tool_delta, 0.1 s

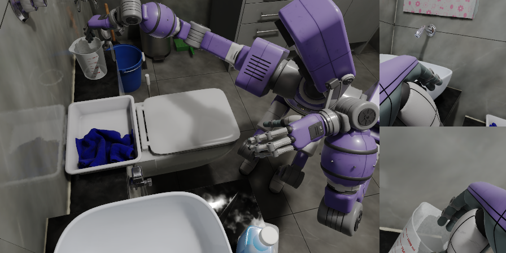R -338 646 856, -30 95 8, -92 -31 25, 42, tips 15 19 124, 21 75 126, 4 75 126, -13 76 121. L 195 519 356, -78 57 25, 53 40 75, 96, tips 15 12 123, 21 -106 124, 4 -106 125, -13 -107 122. Camera 1466, 3 81 58, 100 -4 0

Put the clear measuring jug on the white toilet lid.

R499495516500500500501t500500500r500500500 L500500500
